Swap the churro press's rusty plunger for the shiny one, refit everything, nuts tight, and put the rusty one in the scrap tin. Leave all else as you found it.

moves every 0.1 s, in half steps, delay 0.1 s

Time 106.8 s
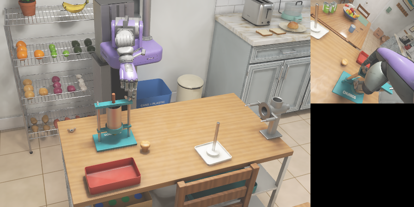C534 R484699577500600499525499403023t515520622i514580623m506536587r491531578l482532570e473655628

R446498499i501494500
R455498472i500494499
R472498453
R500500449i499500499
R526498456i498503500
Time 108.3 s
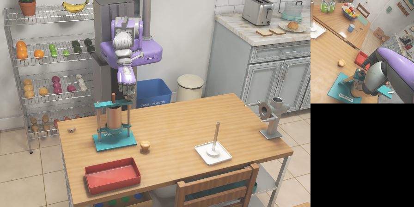C534 R482700569500600500525500403020t515520622i515575623m506536587r491531578l482532570e471656620

hold
hold
Rt500502500
R500500500500502500500t500506500i500497500
hold
R501500502500500500500t500505500
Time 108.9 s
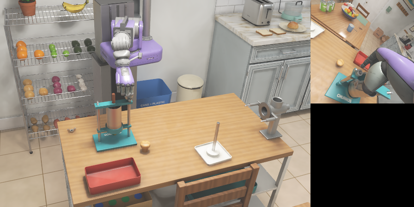C534 R481700568500600500524500403018t515522622i515574623m506536587r491531578l482532570e470656619

Rt500504500i500497500
Rt500504500
R498498501t500504500
Rt500504500i500498500
Rt500505500
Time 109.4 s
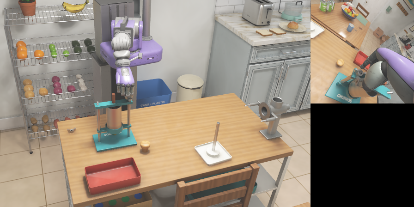C534 R481701569500600500524500403009t515529622i515570623m506536587r491531578l482532570e470656619

Ri500498500
Rt500505500i500498500
Rt500505500
Rt500499500i500498500
Ri500498500
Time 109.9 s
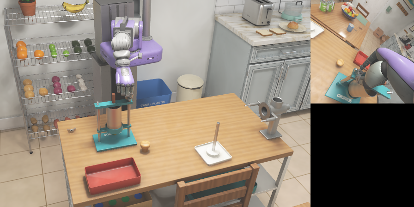C534 R481700569500600500524500403003t515534623i515567623m506536587r491531578l482532570e470656619

Ri500498500
Ri500497500
Ri500496500
Ri501495499
Ri501495499
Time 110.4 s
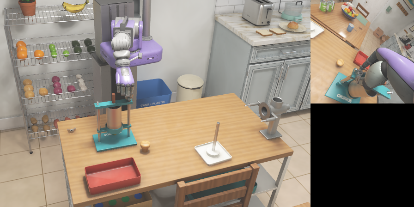C534 R481700568500600500524500403003t515532622i515564622m506536587r491531578l482532570e470656619

Ri500499500
Rt500505498i500497499m500500499r500500499
Rt501510497i501492499m500499497r500499496l501500498
Rt501513495i502489497m500498496l502499496
Rm500498496r500499496
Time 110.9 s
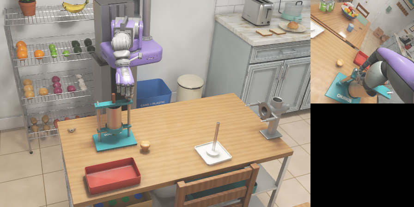C534 R481700568500600500524500403000t515533622i516562622m506536586r491531578l482532570e470656619

Rt501511496i501488497m500498496r500499496l502499496
Ri501488497m501498496r500499496l501499496
Rm501499496r500499496l501499496
R500494500m500499496r500499496l501499496
R501476502i502489497m500499496r500499496l501500497
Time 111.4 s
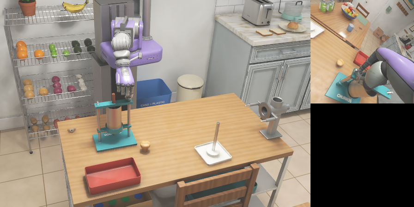C534 R481700568500600500524500403000t515534621i516561622m507533580r492530572l483530563e470656619

R506458504500498500500m500499496r500499496l500500497
R523450510500496500500m500499496r500499496
R543462518500492500500
R563498525500488500500m500500497r500500496l500501499
R571540529500484500500
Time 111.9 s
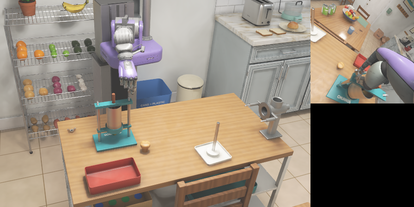C534 R486692570500600500527500404000t515534621i516561622m507532574r492528568l483530558e474649620

R568586528500480500500
R556616524500476500500t502511497m500500497r500500497l501500500
R539636517499472498500
R528640511499472498500
R518644508500474500500
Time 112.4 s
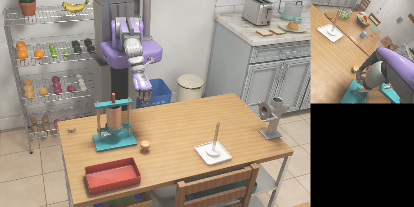C534 R500714576500600500544500410000t515534622i516561622m507532571r492528565l483531557e482667624

R511642507500476500500
R506636504500478500500
R501624502500484500500
R501596502500490500500
R499568503
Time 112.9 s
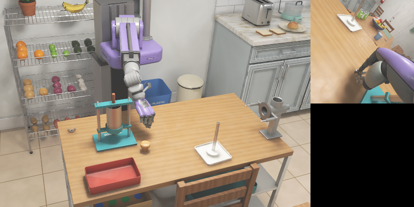C534 R504748577500600500561500420000t515534622i516561622m507532570r492528565l483531557e481695622

R499534503
R498512501
hold
hold
Rt502508497i501492498
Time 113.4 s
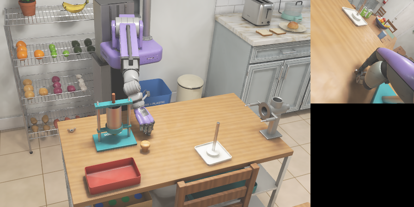C534 R503757577500600500562500422000t515534622i516561622m507532570r492528565l483531557e481702621

Rt500502499i500498499r500500499l500500501
R500500500t500499500i500501500r500500501l501500500
Rr499500500l501500500
Rt500499500r500500499l501500500
Rt500498500i500501500r500500499l499500500
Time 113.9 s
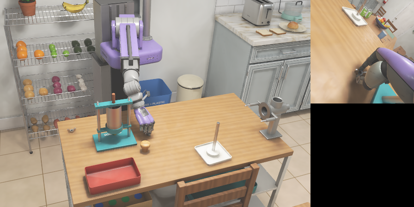C534 R504757577500600500562500422000t515534622i516563622m507532570r492528565l484531556e481702621

Rt500495500i500503500l499500500
Rt500490501i500507501m500500505r500500503l500500502
Rt500488501i499509501m500502510r499501506l500500508
Rt500488501i499506500m500502508l500500506
Rt500490501i499502500m500501505r499502509l500501509
